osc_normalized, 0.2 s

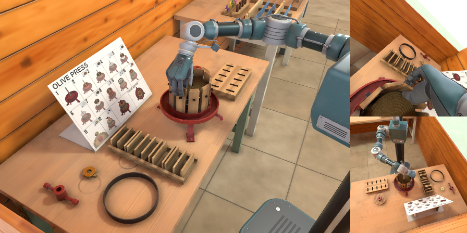R 542 201 191, 0 -3 -100, -27 96 -3, 10, tips 15 33 125, 24 57 126, 6 59 125, -10 43 56, -22 42 51. Base. Camera -67 821 838, 54 -52 -67, -69 -73 1

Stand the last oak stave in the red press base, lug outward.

[0.000, 0.000, 0.000, 0.000, 0.000, 0.000, 0.62, -0.001, -0.026, 0.000, 0.001, 0.045, 0.000, 0.000, 0.030, 0.006, 0.002, -0.003, 0.007, -0.002, -0.006, 0.007, 0.000, 0.000, 0.000]
